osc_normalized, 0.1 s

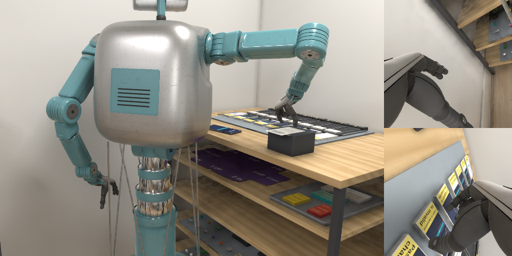R 355 -454 888, 34 -25 -91, 59 80 0, 40, tips 15 9 124, 15 85 125, 6 44 74. L 100 270 532, 14 0 -99, -99 0 -14, 96, tips 15 12 123, 21 -106 124, 4 -106 125. Base. Camera -1183 -568 1200, 92 32 -22, 33 -94 1

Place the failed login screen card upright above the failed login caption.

[0.003, 0.010, -0.047, 0.000, 0.000, 0.000, 0.17, 0.000, 0.000, 0.000, 0.000, 0.000, 0.000, 0.000, 0.000, 0.000, 0.000, 0.000, 0.000, 0.000, 0.000, 0.000, -1.00, 0.000, 0.000, 0.000, 0.000, 0.000, 0.000, 0.000, 0.000, 0.000, 0.000, 0.000, 0.000]
